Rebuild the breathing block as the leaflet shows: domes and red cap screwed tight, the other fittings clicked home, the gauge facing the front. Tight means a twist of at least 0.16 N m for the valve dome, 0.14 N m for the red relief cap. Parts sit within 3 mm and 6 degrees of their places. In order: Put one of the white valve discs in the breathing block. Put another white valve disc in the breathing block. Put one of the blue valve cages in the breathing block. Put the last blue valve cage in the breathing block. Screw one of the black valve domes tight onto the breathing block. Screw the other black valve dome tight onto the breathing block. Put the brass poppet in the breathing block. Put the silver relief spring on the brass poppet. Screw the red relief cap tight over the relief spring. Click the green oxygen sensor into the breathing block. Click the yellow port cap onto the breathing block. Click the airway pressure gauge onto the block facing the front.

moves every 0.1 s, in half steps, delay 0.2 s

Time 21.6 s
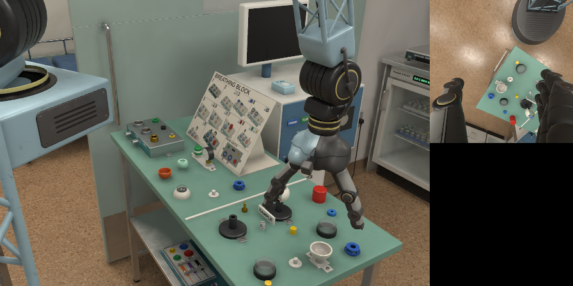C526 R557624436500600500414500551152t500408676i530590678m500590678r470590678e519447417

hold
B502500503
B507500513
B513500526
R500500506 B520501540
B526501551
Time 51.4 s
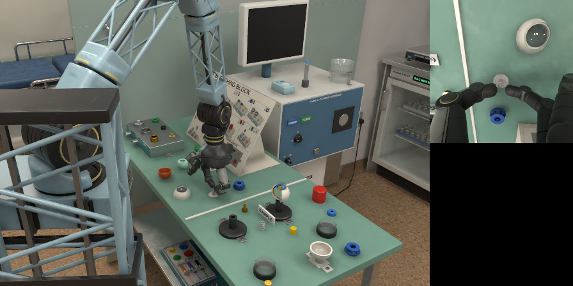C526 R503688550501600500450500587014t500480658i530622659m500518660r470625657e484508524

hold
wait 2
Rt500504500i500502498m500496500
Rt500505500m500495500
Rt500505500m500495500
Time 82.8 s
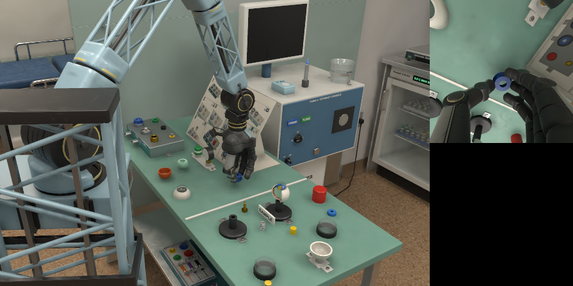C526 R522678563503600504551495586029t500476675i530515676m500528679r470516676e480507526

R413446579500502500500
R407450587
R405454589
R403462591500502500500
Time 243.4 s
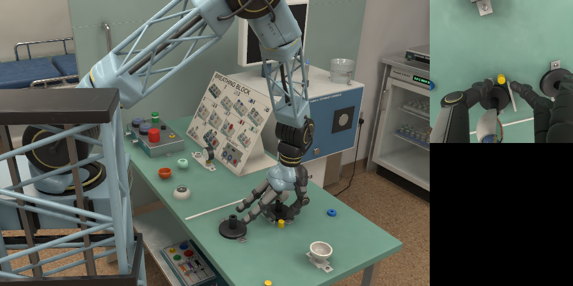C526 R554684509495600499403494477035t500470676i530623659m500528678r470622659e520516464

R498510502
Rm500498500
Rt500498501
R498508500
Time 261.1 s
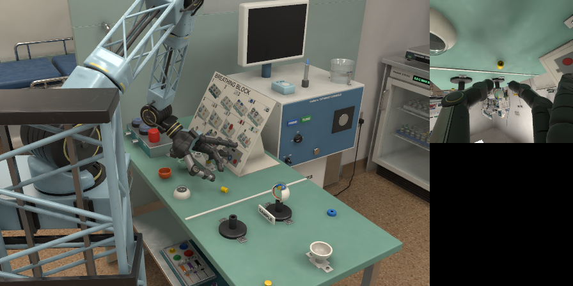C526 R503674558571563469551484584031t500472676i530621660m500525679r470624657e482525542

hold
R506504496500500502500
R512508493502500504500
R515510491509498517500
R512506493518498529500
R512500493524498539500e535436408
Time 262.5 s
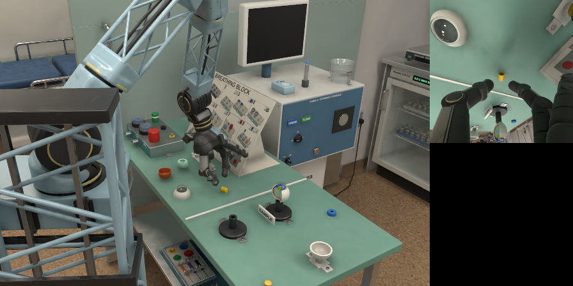C526 R508677555526596496556489582031t500472676i530621660m500525679r470624657e499509507

R508502498518498529500
R508502498516498529500
R508504494516498531500
R508504494516498531500
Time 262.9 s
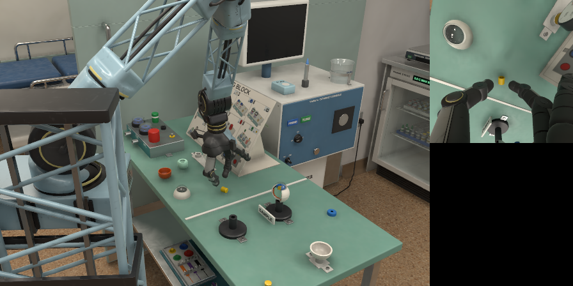C526 R509678555505600507557491582031t500472676i530621660m500525679r470624657e510511490

R508504496516500531500
R508504496516500531500e571588382
R510504497516498531500e560590393
R508504496516498531500e550588405
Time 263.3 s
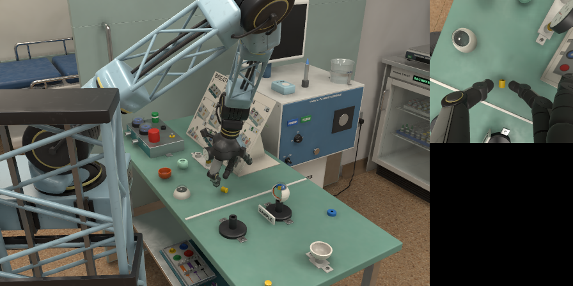C526 R510679554485597517557495582031t500472676i530621660m500525679r470624657e525523468

R510506497516498533500e543594412
R508508496514498533500e539600418
R508506496511498523500e525574441
R504504496505500510500
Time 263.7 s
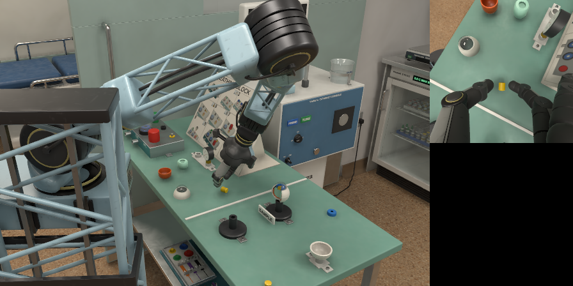C526 R511679554464590526556499583031t500472676i530621660m500525679r470624657e535540449

hold
hold
hold
hold
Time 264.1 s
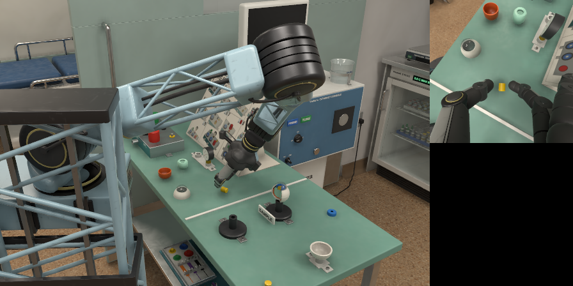C526 R512680553458586529556500583031t500472676i530621660m500525679r470624657e538550441

R500500500
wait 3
Rt500503500i500503497m500495499
Rt500506500m500494499
Rt500510500m500494499
Rt500510500i500504496m500495500
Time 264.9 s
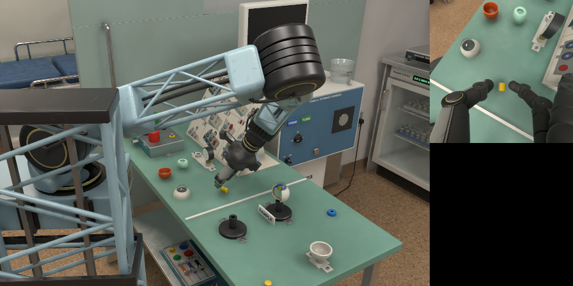C526 R512680553458586529556500583030t500472676i530621660m500525679r470624657e538550441

Rt500504500m500495500
Rt500504500m500496500
Ri500504496m500498499
Rt500504499i500501499m500495498r500494505
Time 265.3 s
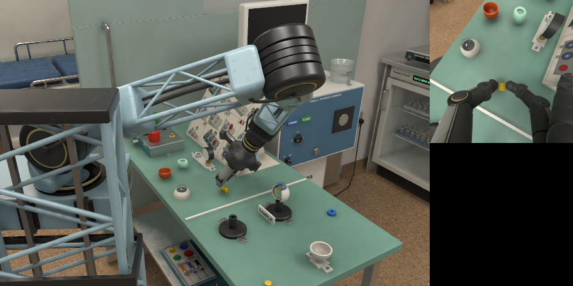C526 R512680553458586529556500583014t500481676i530620661m500518678r470624657e538550441

Rt500499500i500505496m500501500r500501500
Rt500502499i500504496m500497499r500499501
Rt500500501i500506495m500502501r500503497
Rt500501500m500500501r500501499
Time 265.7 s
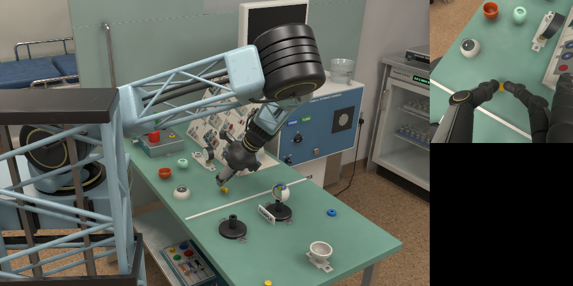C526 R512680553458586529556500583007t500484675i530619662m500514677r470622659e538550441

Rt500503499i500502499m500497499r500496503
Rt500499500i500503497m500500501r500501499
Rt500499500
Rm500501501r500503498
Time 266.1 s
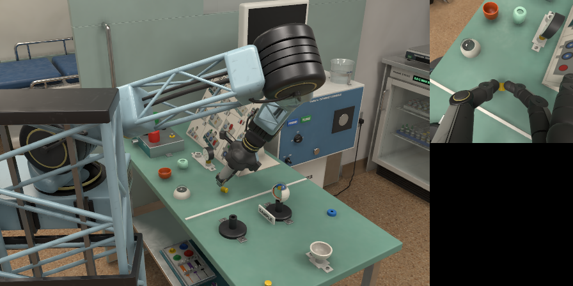C526 R512680553458586529556500583008t500484675i530623659m500515678r470623658e538550441

hold
hold
hold
hold
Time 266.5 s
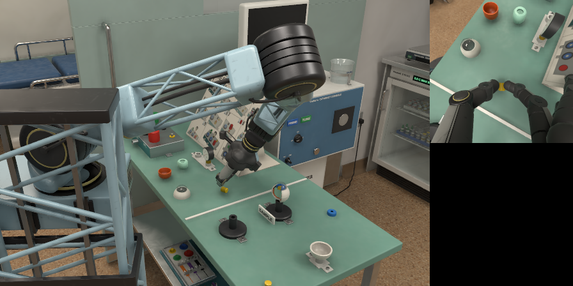C526 R512680553458586529556500583008t500483675i530624657m500515678r470626656e538550441

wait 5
Rt500496501m500504500
Rt500492501m500507500
Rt500489500m500511500
Rm500508500
hold
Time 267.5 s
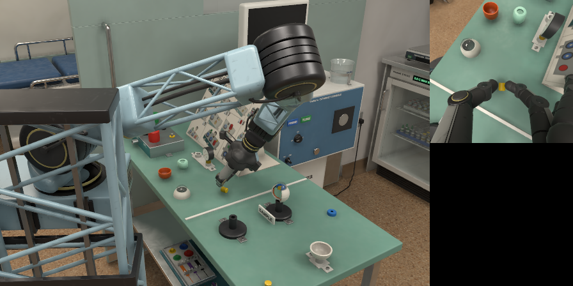C526 R512680553458586529556500583016t500479676i530625657m500519678r470625657e538550441

hold
Rt500499500
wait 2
R502502498498500496500
R504506498494500492500e497488514
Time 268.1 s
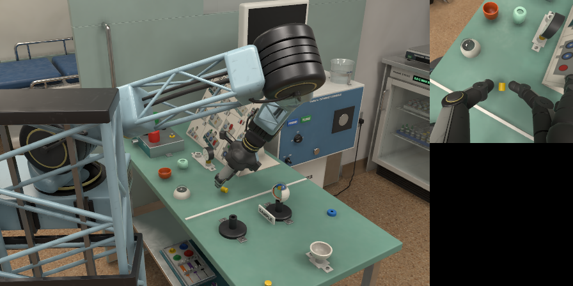C526 R512680553458586529556500583030t500472676i530625657m500525678r470625657e538550441

R504508498493500490500
R504508498493500490500e497484522
R506508496493500488500e492474528
R506512496493500490500
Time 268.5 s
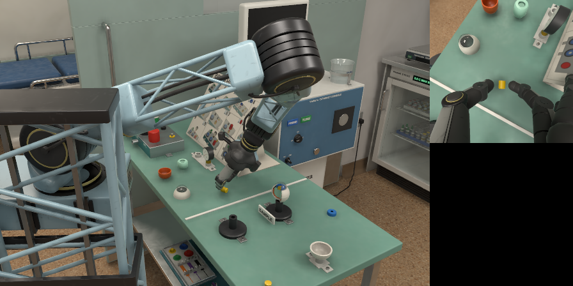C526 R513681553462589526556500583030t500472676i530625657m500525678r470625657e538548443

R504516498494500492500
R500520500
R500518500
R500516500
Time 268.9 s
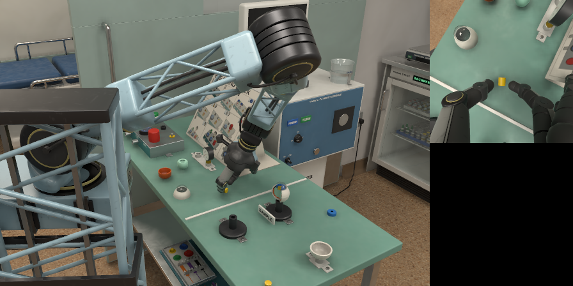C526 R514684552468592522556500583030t500472676i530625657m500525678r470625657e537544449

R500510500
R500508500
hold
R500502502
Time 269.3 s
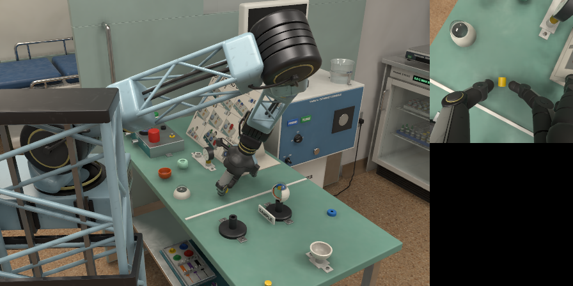C526 R514687552468592522556500583030t500472676i530625657m500525678r470625657e538546450

hold
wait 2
Rt500503500m500496500
Rt500506500m500493500
Rt500509500m500490500
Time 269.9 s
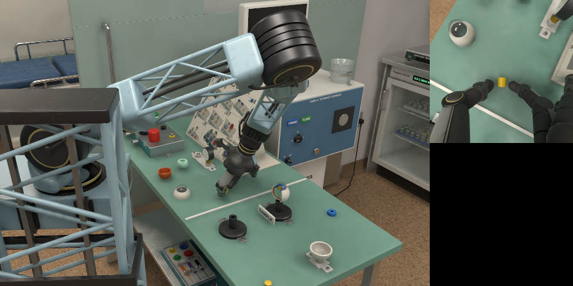C526 R514687552468592522556500583030t500472676i530625657m500525678r470625657e538546451

Rt500506500m500495500
Rt500504500m500495500
Rt500504500
Rt500502499i500498502m500495498r500499501
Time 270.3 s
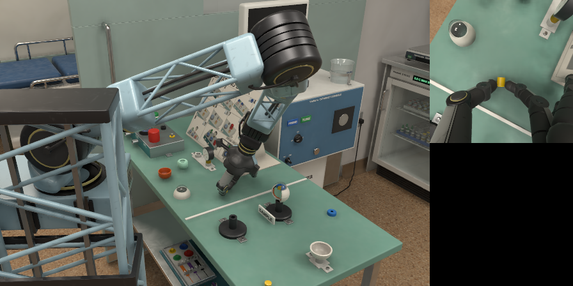C526 R514687552468592522556500583014t500479676i530625657m500517678r470625657e538546451

Ri500493506r500496504
Rt500502499m500494498r500494505
Ri500493506r500494505
Ri500494505m500496499r500495504
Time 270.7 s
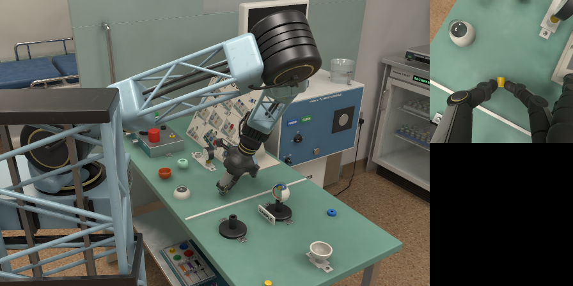C526 R514687552468592522556500583012t500480675i530621660m500515678r470623659e538546451

Rt500503499i500495504r500495504
Ri500498501
hold
Ri500499500r500498501
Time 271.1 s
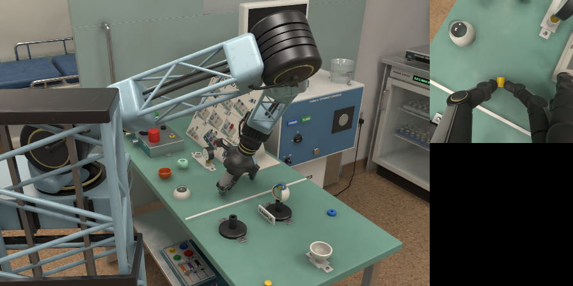C526 R514687552468592522556500583011t500480675i530615665m500515678r470617663e538546451

Ri500497502
hold
R500498500r500497502
R500490500
R500478500500500498500
